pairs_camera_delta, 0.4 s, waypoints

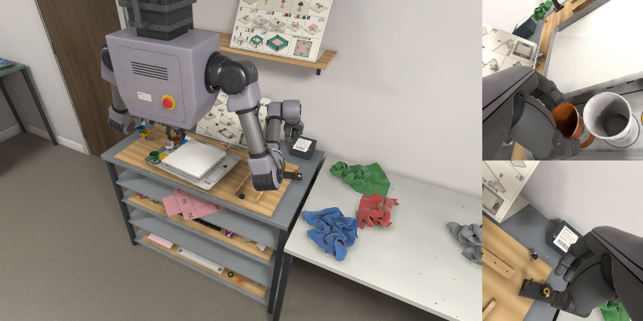R 214 -92 1378, -6 84 54, 39 -48 79, 21, tips 15 29 124, 22 65 125, 5 65 125, -11 40 66, -27 38 59. L -368 -117 1708, 0 78 62, -99 -7 10, 40, tips 15 -18 125, 23 -73 126, 5 -72 126, -12 -43 55, -28 -40 51. Base. Camera 1019, 2 -79 -61

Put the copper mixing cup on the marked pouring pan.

R: position x=+0 y=+0 z=+0 grip=-1 thumb thumb_x=+0 thumb_y=+0 thumb_z=+0 index index_x=+0 index_y=+1 index_z=+0 middle middle_x=+0 middle_y=+0 middle_z=+0 ring ring_x=+0 ring_y=+0 ring_z=+0 little little_x=+0 little_y=+0 little_z=+0 | L: position x=+0 y=+1 z=+1 grip=+4 thumb thumb_x=+0 thumb_y=+3 thumb_z=+0 index index_x=+0 index_y=-3 index_z=+0 middle middle_x=+0 middle_y=-3 middle_z=+0 ring ring_x=+0 ring_y=+0 ring_z=+0 little little_x=+0 little_y=+0 little_z=+0
